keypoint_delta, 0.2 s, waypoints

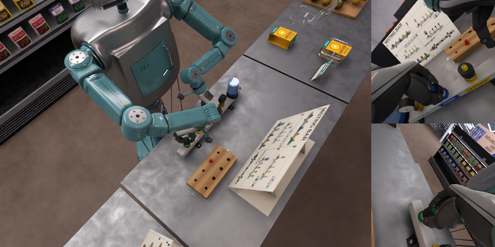R -83 957 499, 0 100 0, -99 0 10, 27, tips 15 25 125, 21 68 125, 4 67 125. L 32 957 636, 0 100 0, -85 0 53, 26, tips 15 -24 125, 22 -65 126, 4 -66 126. Base. Camera 1049, -8 85 52, 100 9 0

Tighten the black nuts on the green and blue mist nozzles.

R499500500497500499506501501t500503499i500499500m500498500 L499500501515500492488500507t501492497i499506498m500502500
